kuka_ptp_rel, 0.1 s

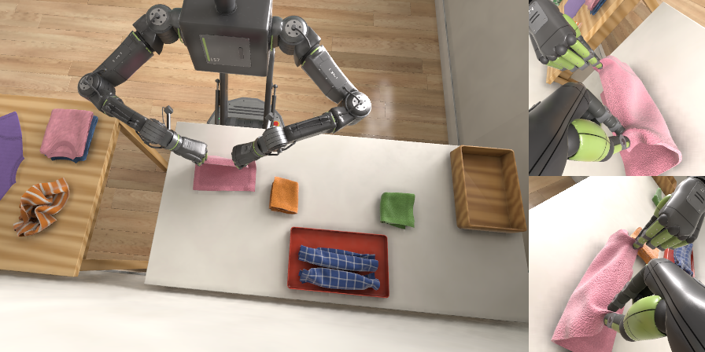R joints 73 44 -72 109 94 -65 -35, 433 -72 114, 12 1 -99, -5 100 0, 0, tips 15 38 125, 16 54 126, 6 45 63, -10 43 56, -22 42 51. L joints 73 48 -73 113 92 -62 -30, 429 91 113, 13 0 -99, -5 100 -1, 0, tips 15 -40 126, 16 -56 127, 6 -45 63, -10 -43 56, -22 -42 51. Torso joints 371. Base. Camera 782 202 1125, -29 -3 -96, -11 99 0

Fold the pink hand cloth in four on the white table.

R: PTP_REL {A1 -0.42, A2 -0.74, A3 -0.11, A4 -1.72, A5 0.49, A6 -0.18, A7 -1.61}
L: PTP_REL {A1 -0.52, A2 -0.38, A3 -0.19, A4 -1.15, A5 -0.04, A6 0.27, A7 -0.51}
